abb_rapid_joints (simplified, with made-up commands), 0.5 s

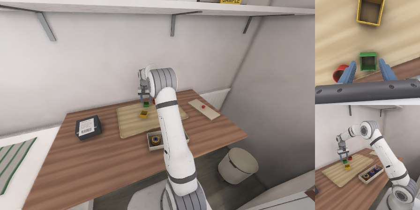R joints 2 36 76 0 68 14, 681 -27 56, 0 0 -100, 28 96 0, 54. Torso joints 396. Base. Camera 6 121 560, 74 -27 -62, -34 -94 0
MoveAbsJ [2.5,36.1,76.5,-0.1,67.7,14.1], v10, fine, tool0;
g_MoveTo 53.8;
Set_torso [395.9];
Set_base [0.0,0.0,0.0];

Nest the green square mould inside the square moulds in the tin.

MoveAbsJ [2.5,37.2,74.9,-0.1,68.0,16.8], v20, fine, tool0;
